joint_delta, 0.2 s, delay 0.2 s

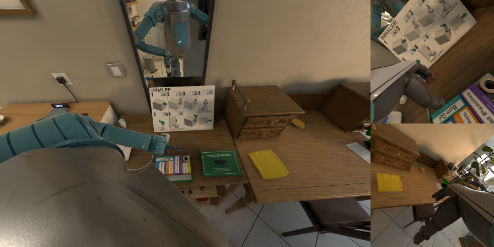R joints 29 62 -9 120 56 -87 30, 451 -371 344, 0 0 -100, 100 0 0, 96, tips 15 -12 123, 21 106 124, 4 106 125. L joints -4 64 -41 124 2 -80 107, 301 379 79, 0 0 -100, -70 -72 0, 58, tips 15 -12 125, 21 -85 126, 4 -84 125. Torso joints 432. Base. Head 42 48. Camera 92 53 687, 50 45 -74, 67 -74 0

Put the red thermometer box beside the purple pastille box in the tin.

R499500500500500500500500 L474624522385568704528492t500496500i500508500m500507500 B500500500
